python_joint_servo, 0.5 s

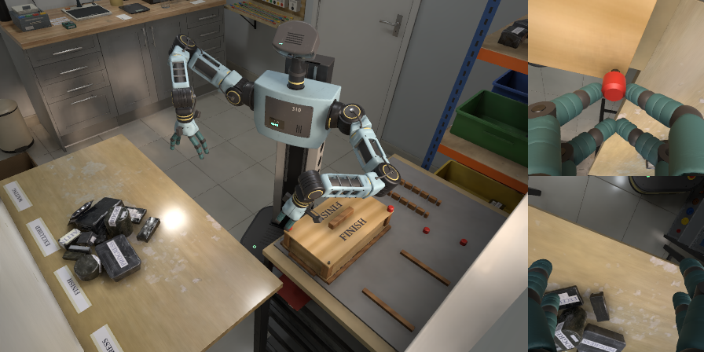R joints -4 121 13 126 -60 78 127, 364 -304 1006, 0 0 -100, 0 100 0, 112, tips 19 -66 131, 19 66 131, -19 66 131, -19 -66 131. L joints 65 44 -55 96 -90 96 40, 488 148 934, -6 -34 -94, 99 -13 -1, 16, tips 18 14 130, 19 -18 131, -19 -6 127, -19 6 128. Torso joints 642. Base. Camera 1281 399 1850, -70 -29 -65, -41 91 3
right.servo_j([-0.064, 2.120, 0.220, 2.197, -1.040, 1.363, 2.220])
right.gripper.move(0.112)
right.move_thumb(0.019, -0.066, 0.131)
right.move_index(0.019, 0.066, 0.131)
right.move_middle(-0.019, 0.066, 0.131)
right.move_ring(-0.019, -0.066, 0.131)
left.servo_j([1.136, 0.760, -0.961, 1.683, -1.579, 1.678, 0.706])
left.gripper.move(0.016)
left.move_thumb(0.018, 0.014, 0.130)
left.move_index(0.019, -0.018, 0.131)
left.move_middle(-0.019, -0.006, 0.127)
left.move_ring(-0.019, 0.006, 0.128)
torso.move(0.642)
base.move(0.000, 0.000, 0.000)

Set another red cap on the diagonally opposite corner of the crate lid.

left.servo_j([1.114, 0.760, -0.972, 1.680, -1.596, 1.654, 0.694])
left.gripper.move(0.001)
left.move_thumb(0.018, 0.004, 0.126)
left.move_index(0.019, 0.000, 0.124)
left.move_middle(-0.019, 0.001, 0.124)
left.move_ring(-0.019, -0.001, 0.125)
